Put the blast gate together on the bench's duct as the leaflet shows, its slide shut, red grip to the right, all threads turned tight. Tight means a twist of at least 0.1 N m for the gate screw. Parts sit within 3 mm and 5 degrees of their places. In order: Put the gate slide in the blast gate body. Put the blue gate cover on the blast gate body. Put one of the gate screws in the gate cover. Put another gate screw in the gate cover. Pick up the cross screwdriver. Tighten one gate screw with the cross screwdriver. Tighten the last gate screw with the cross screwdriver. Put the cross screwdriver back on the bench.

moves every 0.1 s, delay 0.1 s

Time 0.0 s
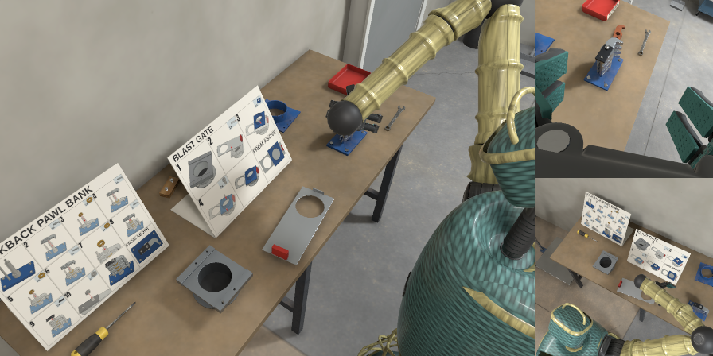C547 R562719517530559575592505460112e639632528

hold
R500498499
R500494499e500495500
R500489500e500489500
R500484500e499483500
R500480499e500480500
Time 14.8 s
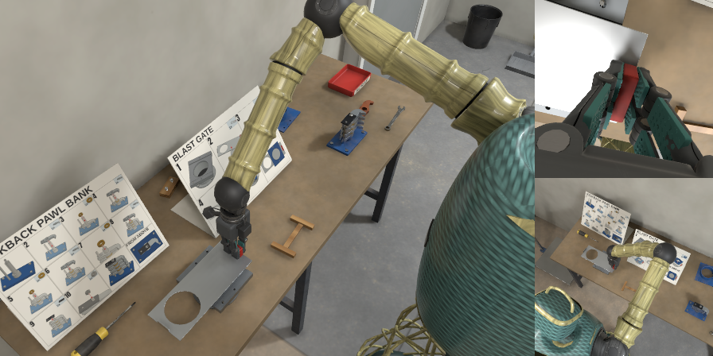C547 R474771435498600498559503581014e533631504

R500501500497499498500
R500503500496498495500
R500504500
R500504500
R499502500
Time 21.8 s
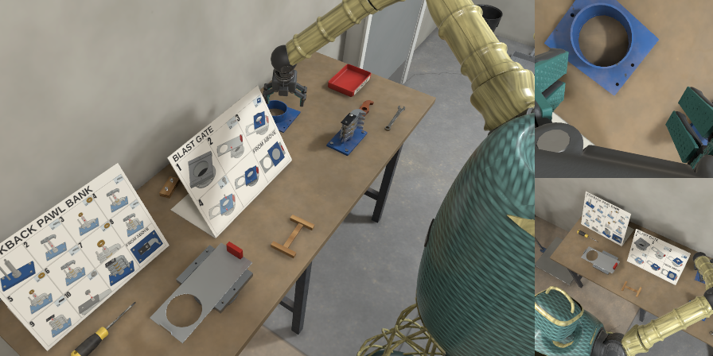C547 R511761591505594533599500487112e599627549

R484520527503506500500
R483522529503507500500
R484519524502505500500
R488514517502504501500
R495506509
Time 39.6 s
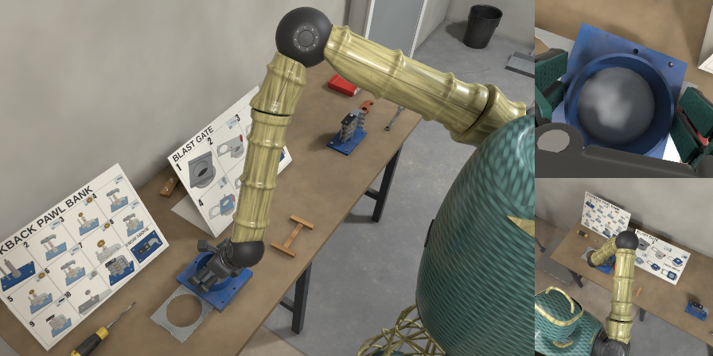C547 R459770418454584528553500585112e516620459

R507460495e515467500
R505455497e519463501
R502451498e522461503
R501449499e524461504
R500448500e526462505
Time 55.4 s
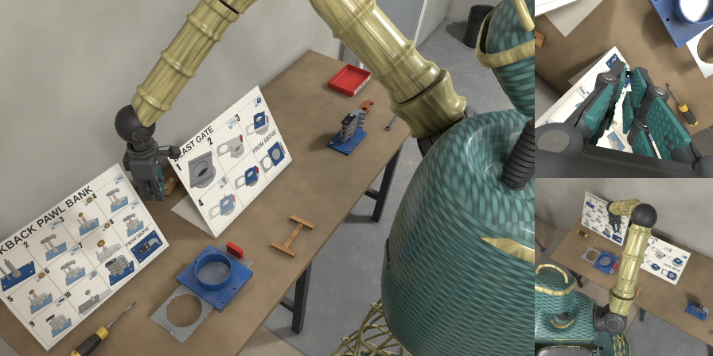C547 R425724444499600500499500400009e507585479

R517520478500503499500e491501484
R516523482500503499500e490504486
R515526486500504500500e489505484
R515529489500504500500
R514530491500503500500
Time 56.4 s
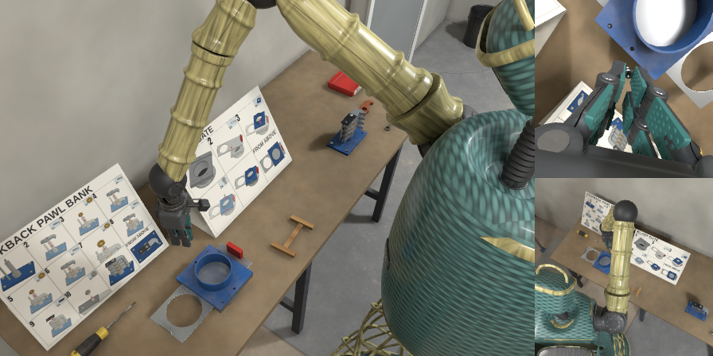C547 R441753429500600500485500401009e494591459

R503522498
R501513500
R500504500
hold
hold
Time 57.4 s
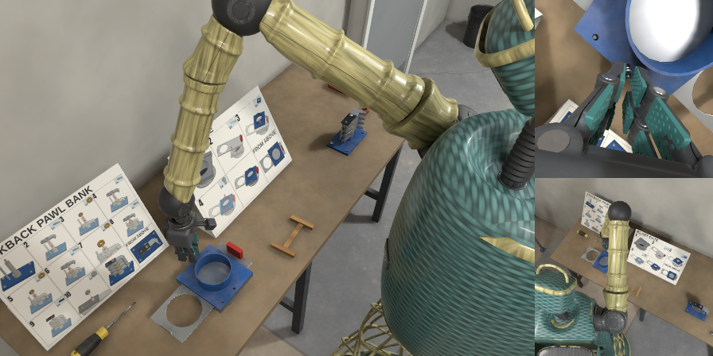C547 R443768428500600500484500401009e486601453

R500509499500501500500e495507495
R500505501500507500500
R501503501500514500500
R502502502500521500500
R502502502500526500500
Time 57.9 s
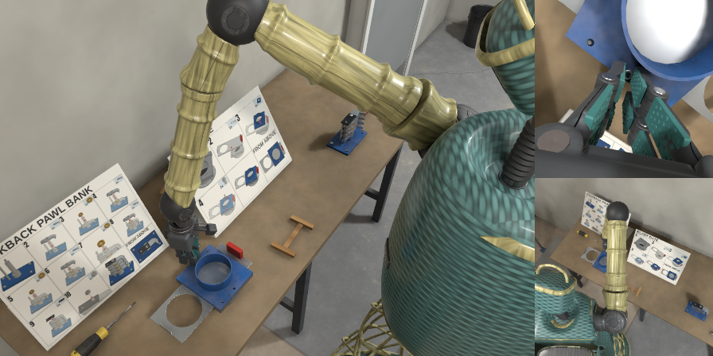C547 R443773428500600500473500404010e484603450

R503501503500529500500
R503501503501531500500
R504501503501531500500
R504500502501528500500
R503498501500517500500
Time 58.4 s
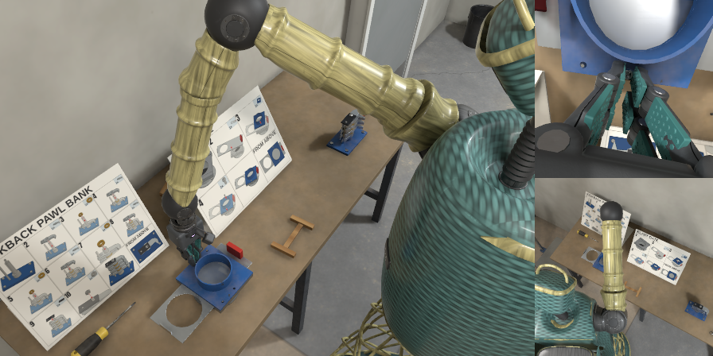C547 R445773430500600499427499431010e484602443

R502496500
R501495500
hold
hold
R501495499500500499510
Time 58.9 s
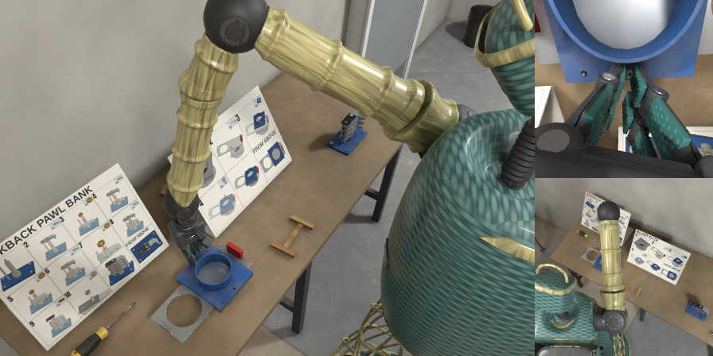C547 R445773430499600500418499443010e484601440

R501495499500500499509
hold
hold
R500495500500500500500
R500483500e509487506
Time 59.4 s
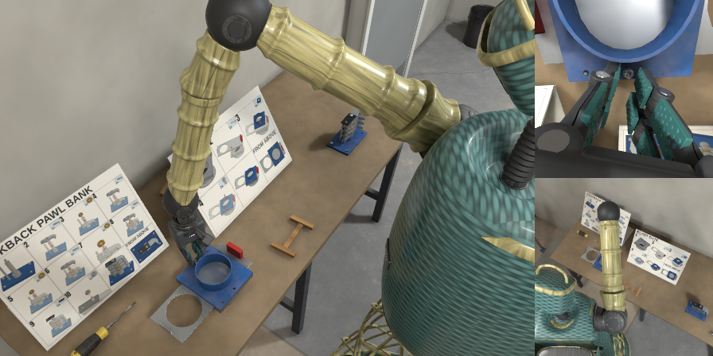C547 R445771430500600500418500443019e485600441

R499471500500498500500
R497464502500495500500
R495463504500493500500
R492466504500490500500
R490468504500488499505
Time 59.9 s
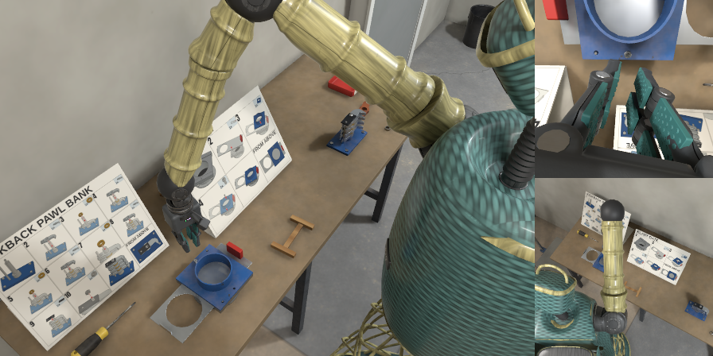C547 R443754431499600500423499436019e493589445

R490469504500487499500
R490469505500488500500
R490469505500488500500e516488523
R489468506500487500500
R489468509500487500500
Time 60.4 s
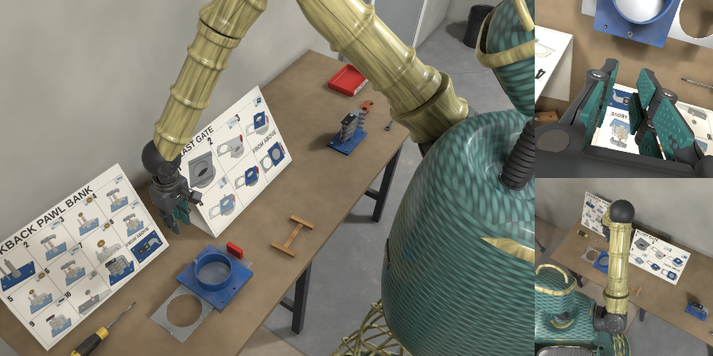C547 R438736434500600500441500420024e502580456

R488469511500487500500
R488471513500487500500
R488474516500487499500
R487478519500488499500
R487482522500488500500
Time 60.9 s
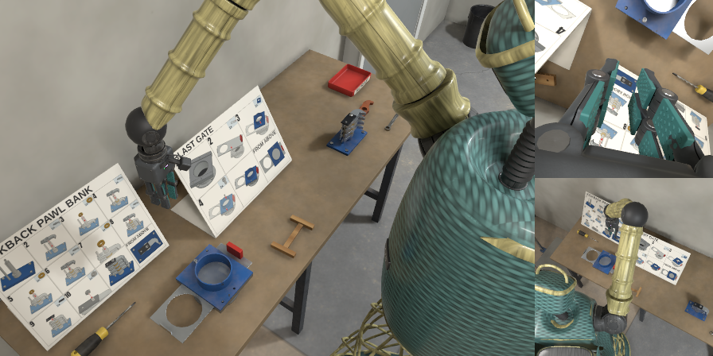C547 R431720442500600500462500407024e510576469

R486484525500487500500e507507530
R486487527500487500500
R486490530500487500500
R486493531500487500500
R486495531500487500500
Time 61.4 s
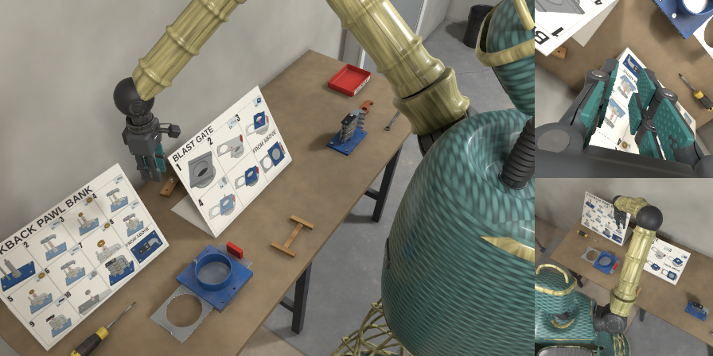C547 R423713457500600500486500401024e514580484

R487497530500487500500
R488499530500488500500e502516523
R489502530500488500500e501517522
R489505531501488501500e500517520
R490509530501487501500
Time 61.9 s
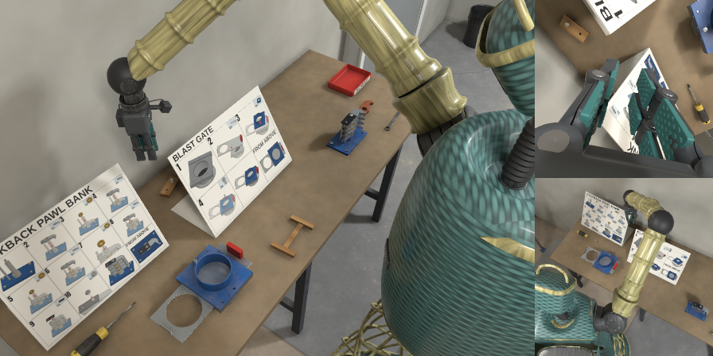C547 R416712474500600499511499401024e515589497

R491513530500487500500
R492516529500487500500
R493519527500487500500
R494522524500487501500
R496524521500487501500
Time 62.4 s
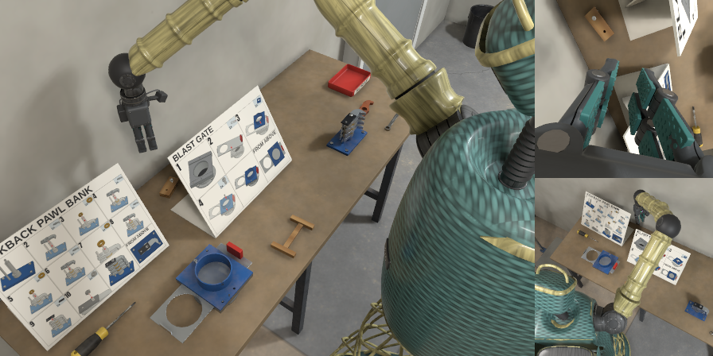C547 R412721490501600499535499406024e513600507

R498526518501488500500e496522513
R499527516501488500500
R500530514500487501500
R502532512500487501500
R502533511500487500500
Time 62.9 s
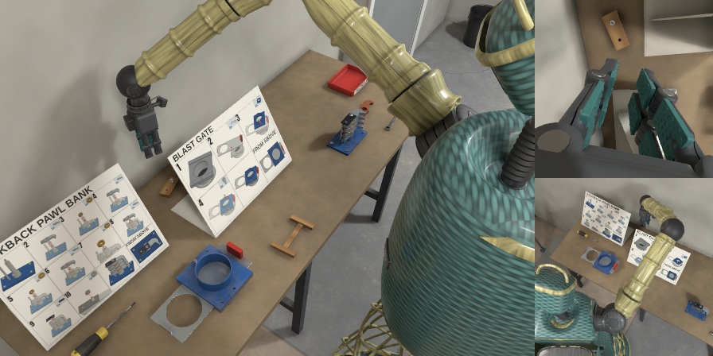C547 R411737500500600500557500418024e511612514

R502532510500487500500
R503532508500487501500e497522509
R503531507500488501500e498522509
R504531507500488500500e496521506
R504532507500488500500e496521505
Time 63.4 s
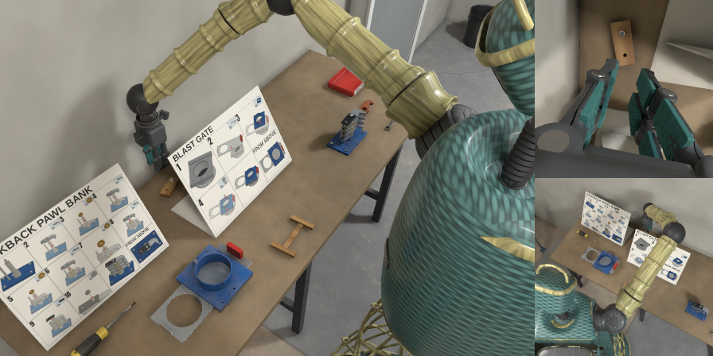C547 R412755505500600499575499434024e508625519

R503533507500487501500e496522505
R503535508500487501500e496524505
R504533507500487500500e497524505
R503528506500489500500e498520504
R502518504501493501500e499513503
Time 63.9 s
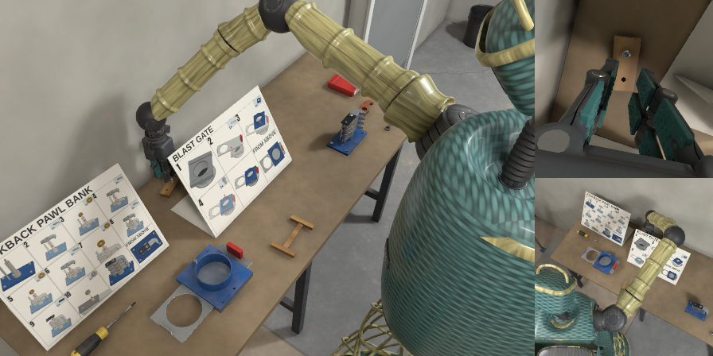C547 R414774510501600499589499455024e506638521

R501506501e499505501
R501500499
hold
hold
R500507502
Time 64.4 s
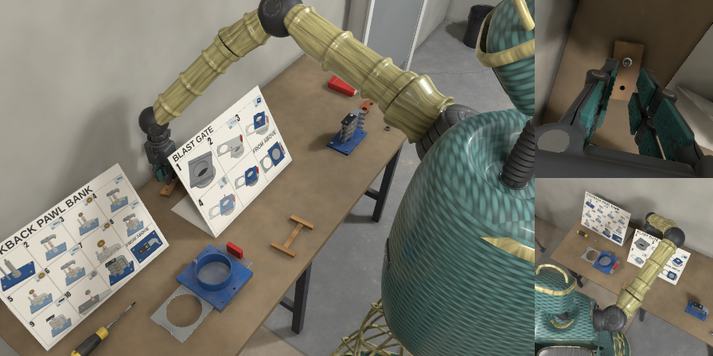C547 R414777510500600500591500458024e506641522

R501513503
R501515502
R500513500
R501508499
hold
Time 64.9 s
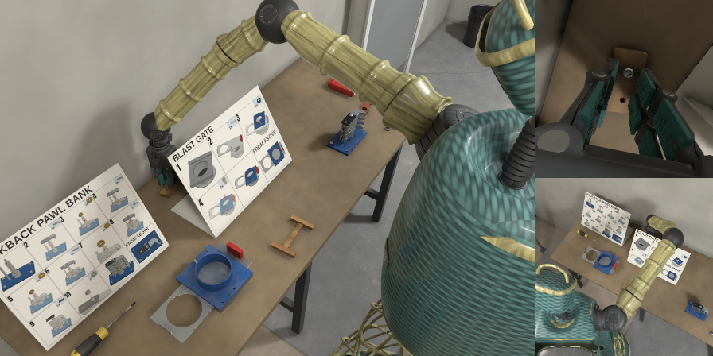C547 R414784512500600500591500458024e504645521

hold
R500499500500500500476
hold
hold
R500499499
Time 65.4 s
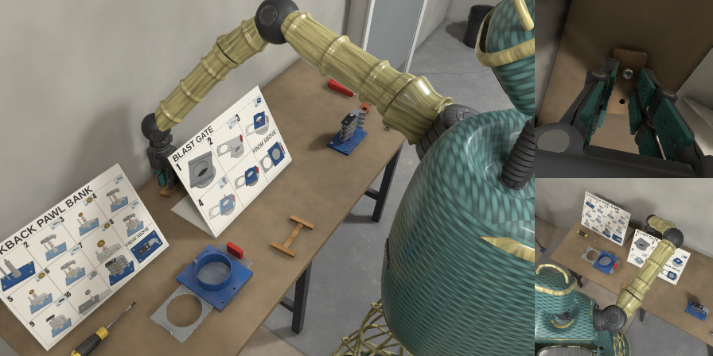C547 R414784512500600500591500458024e504646521

hold
hold
hold
hold
R500487499
R500473498500498500500
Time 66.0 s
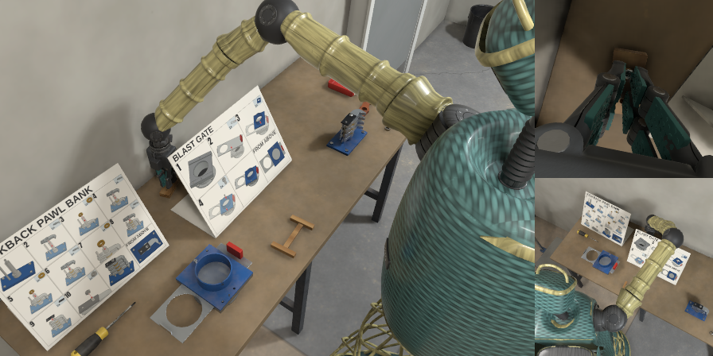C547 R414783512500600500591500458009e504646521

R501460494500495500500
R501453490500491500500e514474506
R500453488500490499500e513477505
R500458488500490499500
R499462489500490499500
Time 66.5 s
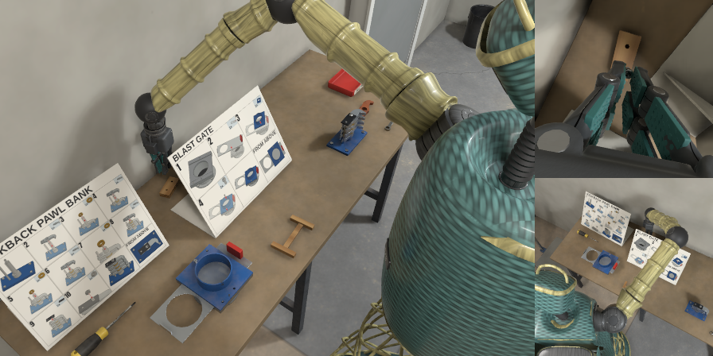C547 R414761507499600500596501471009e510633524

R499464489500490499500
R500465490500491500500
R501466490500491500500e510486503
R501465488499490499500
R501464487499490499500
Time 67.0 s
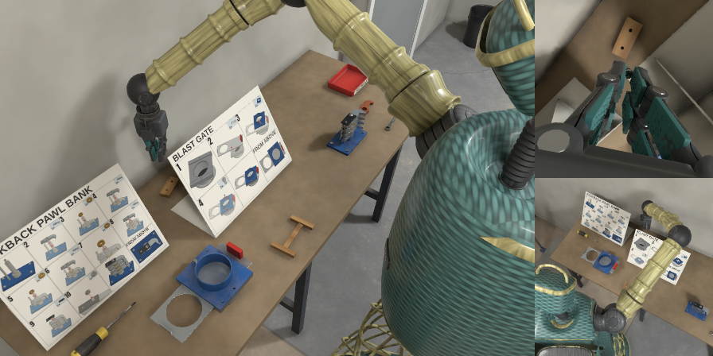C547 R415741502499600500599501489009e515622524

R502465486500491500500
R503467485500491500500
R504468484500491500500e508487499
R504468483500491499500e508489500
R506469480500491499500
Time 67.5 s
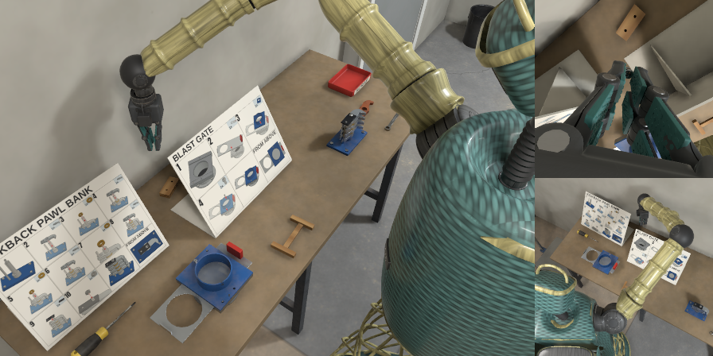C547 R416723494499600500600501507009e521613524

R508471477500490500500
R510474475500490500500
R513478474500491499500
R514482473500491499500
R515484471500491500500
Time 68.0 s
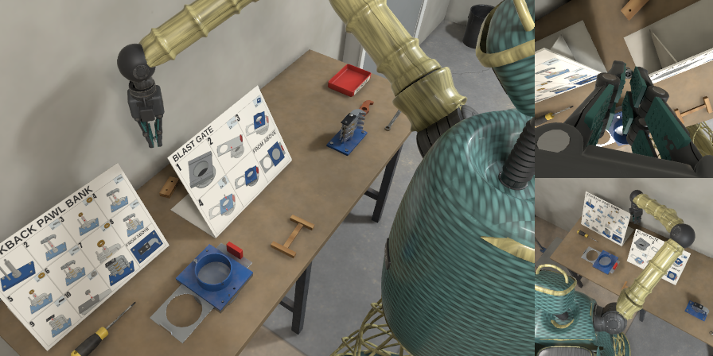C547 R422708481500600500597500525009e525605522

R516485468499490500500e506491499
R517487467499490500500e505493499
R518491470500491499500e503493497
R517493471500491499500e502493496
R517495469500491500500e501493495
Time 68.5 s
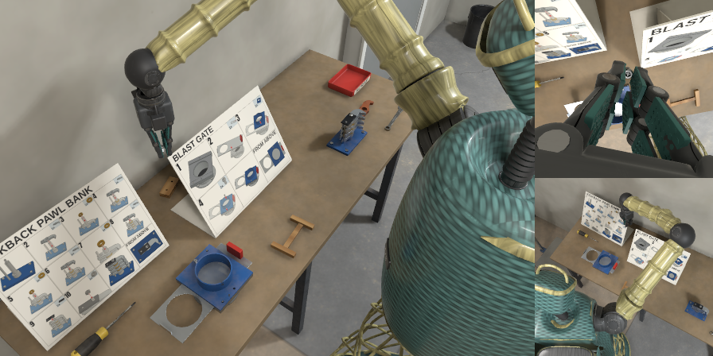C547 R431702465500600500591500542009e528600521

R519497467500491500500
R520498467500490499500
R520499468499490499500
R519502469499491500500
R519503471499491500500e496497495
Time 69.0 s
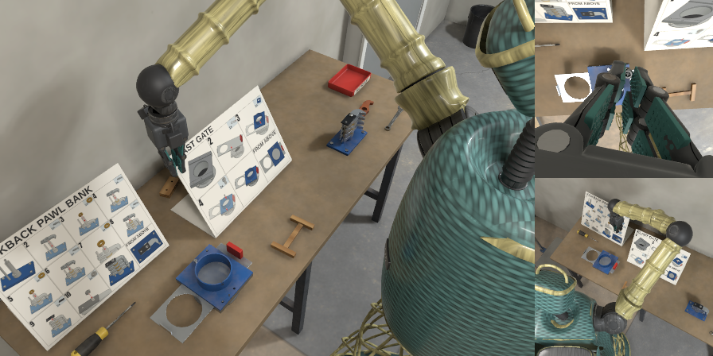C547 R441701447500600500582500558009e528595517

R520505470500491500500e494498494
R521507468500491500500
R520508469500491499500
R519508471499491499500
R519512473499491500500
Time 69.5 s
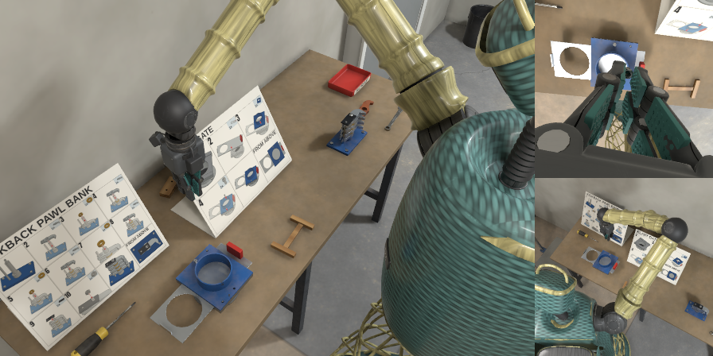C547 R452704430500600501570500571009e524593512

R520515475500490500500
R520519475500490500500e486505490
R519523476499490500500
R517525481499491500500
R516526485500491500500
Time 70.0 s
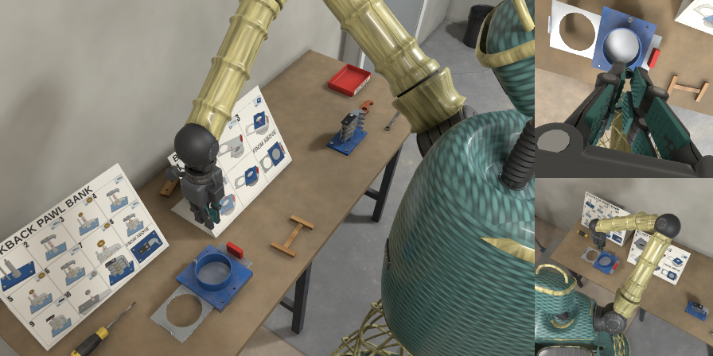C547 R463715417500600500556500583009e517594506

R515529487500491500500
R515532488500490500500e481514491
R513533490499490500500
R513534492499491500500
R512532494500491500500
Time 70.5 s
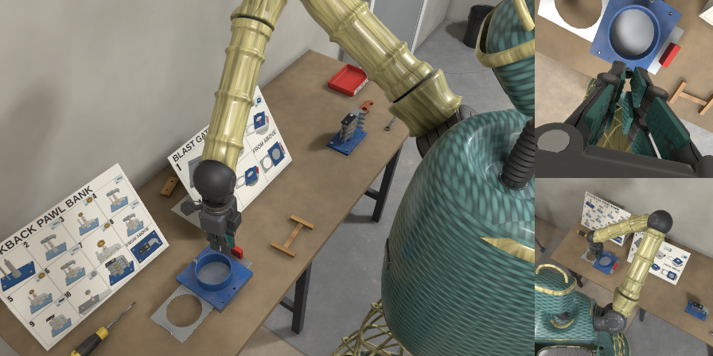C547 R471732411500600500540500592009e507599499

R511531494500491500500e483516490
R512533494500491500500e482519490
R512536495500490500500e480520488
R510535495500491500500e480520486
R509532495500493500500e483520489
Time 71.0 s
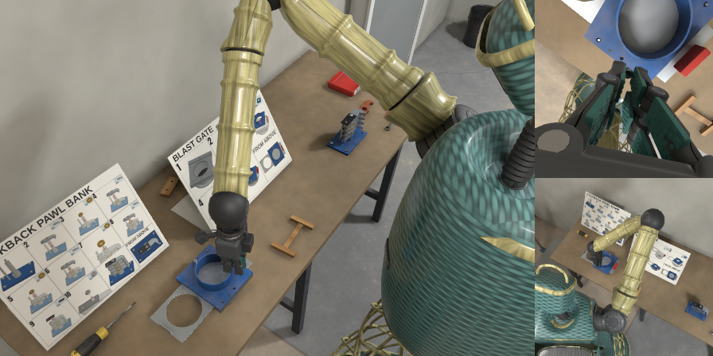C547 R477751408500600500522500597009e497609493

R506528496499495501500
R503523499500497501500
R501513500500499500500
hold
hold
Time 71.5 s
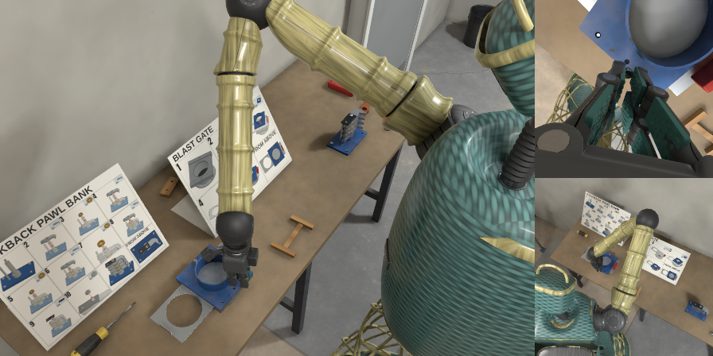C547 R479763406500600500516500599009e490617488

hold
R500508500
R499517500e492514498
R499518500
R500514500
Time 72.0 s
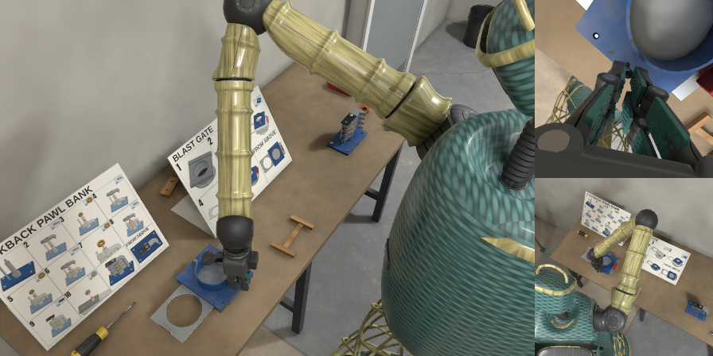C547 R479768406500600500516500599009e488620487

R500511500
R500509500500501501500
R501505499500507500500
R501504498499514499500e500508505
R500504497499521499500e500511507
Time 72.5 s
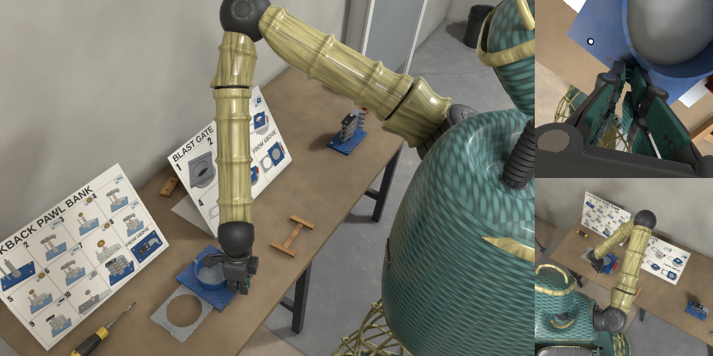C547 R479772406499600500523500597009e486624486

R500504496499526499500e499511506
R499504496500529499500e498511505
R499503496500531499500e498511504
R499503496499531499500e499510505
R499502496499528500500e500509506
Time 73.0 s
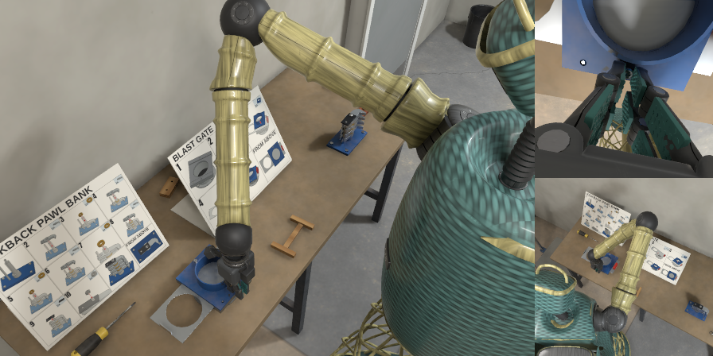C547 R478772404500600500569500573009e486628488

R500500497499517500500e501505505
R501498498499506499500
R501497499
hold
hold
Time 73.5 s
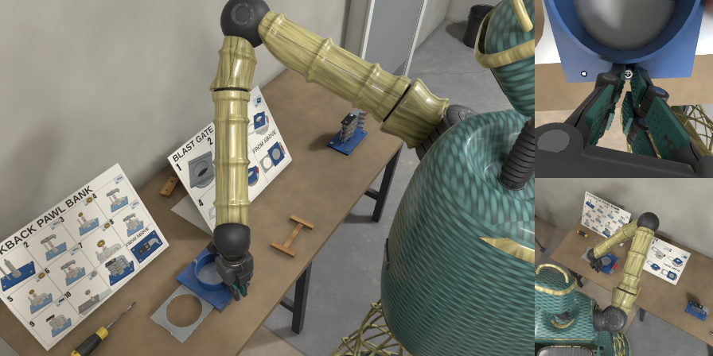C547 R477772404500600499582500557009e486629490

R501498499500500500510
hold
R501498499
hold
R500493500
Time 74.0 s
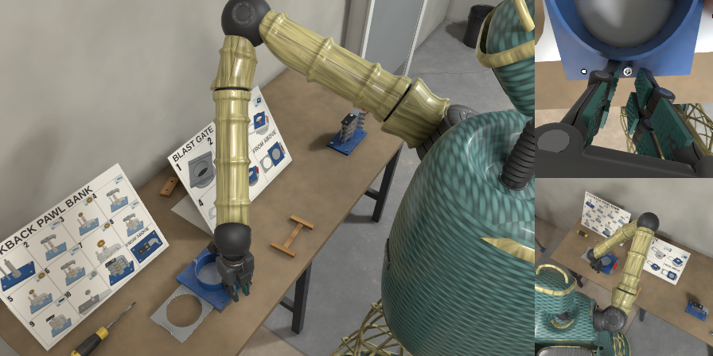C547 R478771404500600499582501557019e486629490

R499481500
R497474498500502500500e509483505
R491476496500504500500e507486503
R482483494500506500540e502492497
R474491491500509500540e497498493
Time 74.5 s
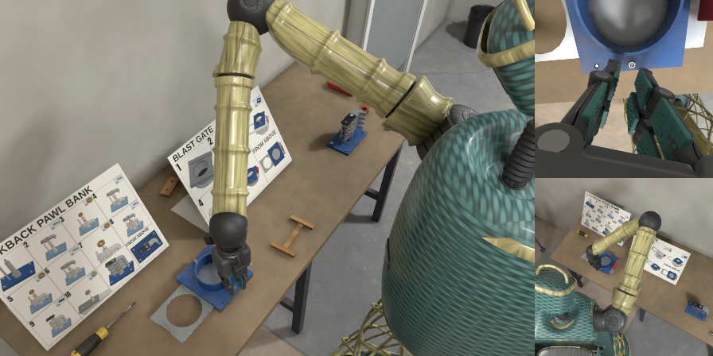C547 R475761403500600499585501553020e489623491

R470496490500511500536e494504490
R470497489500511500500e493505489
R470497489500511500500e493504489
R469497490500511500500e493504489
R469497490500511500500e493505489
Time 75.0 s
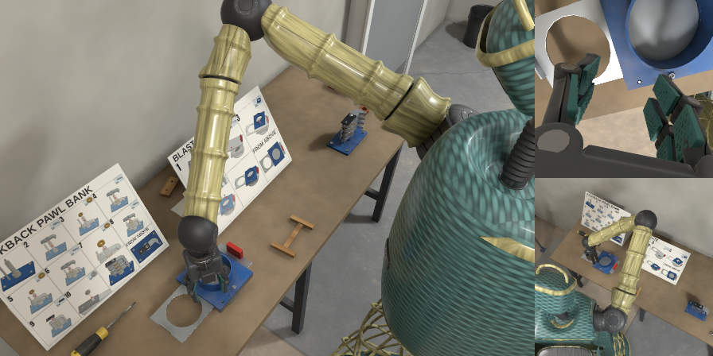C547 R458758397500600499594500535062e486623487

R469498489500511500500e492506487
R469498489500511501500e492506486
R469498489500511501500e492506487
R469499489500512501500e492507486
R469500489500511501500e492507485
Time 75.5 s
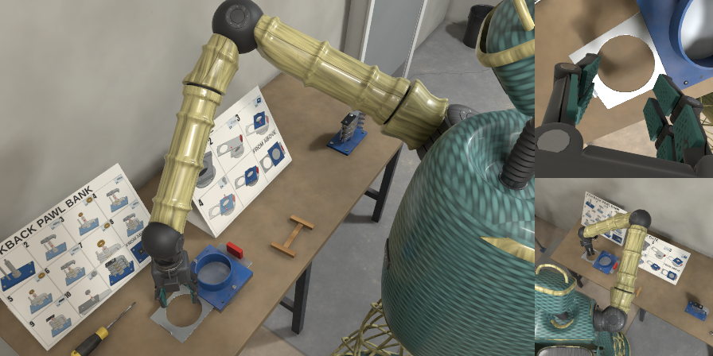C547 R441757391500600499599500514062e482627480

R469500490500511500500e492508485
R469499490500511500500e492508485
R470501489500511501500e492509485
R470502489500511501500
R470503489500511501500
